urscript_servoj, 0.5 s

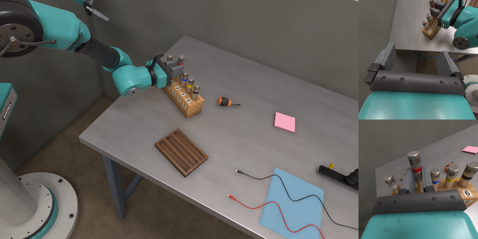R joints -29 60 91 7 -53 158, 779 134 134, 91 41 0, 41 -91 0, 19. L joints 3 6 118 105 0 14, 559 262 282, 84 -15 -53, -45 -73 -52, 94. Camera 635 -546 661, 17 63 -76, 99 -13 11
servoj([-0.4993, 1.0522, 1.5917, 0.1199, -0.9290, 2.7630]) # right
rq_move(204) # right
servoj([0.0465, 0.0964, 2.0523, 1.8268, -0.0013, 0.2486]) # left
rq_move(0) # left

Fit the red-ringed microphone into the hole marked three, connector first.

servoj([-0.4931, 1.0724, 1.5916, 0.1099, -0.9496, 2.7695]) # right
rq_move(255) # right
